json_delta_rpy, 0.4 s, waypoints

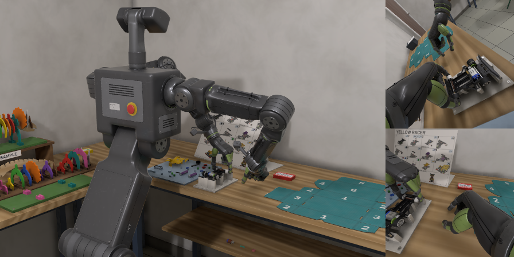R 342 -294 46, 20 56 -81, 98 -14 14, 17, tips 15 24 124, 15 69 126, 6 43 74, -10 40 66, -21 39 59. L 385 -147 50, 1 -1 -100, 7 100 -1, 46, tips 15 -5 125, 15 -88 126, 6 -44 73, -10 -40 65, -21 -39 59. Base. Camera -1182 -1092 664, 80 56 -23, 57 -82 0

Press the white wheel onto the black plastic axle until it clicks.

{"right": {"position": {"x": -0.1, "y": -0.1, "z": -0.1}, "thumb": {"thumb_x": 0.0, "thumb_y": -0.3, "thumb_z": 0.0}, "index": {"index_x": -0.1, "index_y": 0.1, "index_z": 0.0}, "middle": {"middle_x": -0.2, "middle_y": 0.7, "middle_z": -0.5}, "ring": {"ring_x": 0.0, "ring_y": 0.0, "ring_z": 0.1}, "little": {"little_x": 0.2, "little_y": 0.0, "little_z": -0.2}}, "left": {"position": {"x": -0.4, "y": 0.0, "z": -0.1}, "rotation": {"roll": 0.0, "pitch": -0.1, "yaw": 0.0}, "grip": 0.39, "thumb": {"thumb_x": 0.0, "thumb_y": -8.0, "thumb_z": -0.4}, "index": {"index_x": 0.0, "index_y": 6.6, "index_z": -0.5}, "middle": {"middle_x": 0.0, "middle_y": 0.3, "middle_z": 0.2}, "ring": {"ring_x": 0.0, "ring_y": 0.0, "ring_z": 0.9}, "little": {"little_x": 0.1, "little_y": -0.1, "little_z": 0.6}}, "base": {"forward": -0.1, "left": 0.0, "turn_left": 0.0}}
